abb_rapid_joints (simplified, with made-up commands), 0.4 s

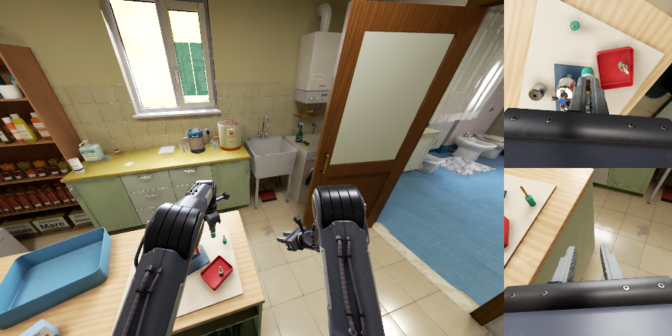R joints -11 48 -42 109 -72 -48 35, 561 -226 140, 64 43 -64, 56 -83 0, 34. L joints -34 60 -42 64 17 67 120, 595 94 206, 0 0 -100, -88 -48 -1, 5. Torso joints 522. Base. Camera 63 -14 822, 85 -12 -51, -13 -99 0
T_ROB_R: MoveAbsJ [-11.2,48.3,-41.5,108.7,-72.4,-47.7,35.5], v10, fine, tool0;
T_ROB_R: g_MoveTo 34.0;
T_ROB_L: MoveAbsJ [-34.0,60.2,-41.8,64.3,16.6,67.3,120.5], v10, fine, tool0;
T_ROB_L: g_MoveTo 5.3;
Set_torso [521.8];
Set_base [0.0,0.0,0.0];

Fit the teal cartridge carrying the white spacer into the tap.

T_ROB_L: MoveAbsJ [-28.2,52.1,-42.4,75.0,13.8,61.4,107.2], v300, fine, tool0;
T_ROB_L: g_MoveTo 0.0;
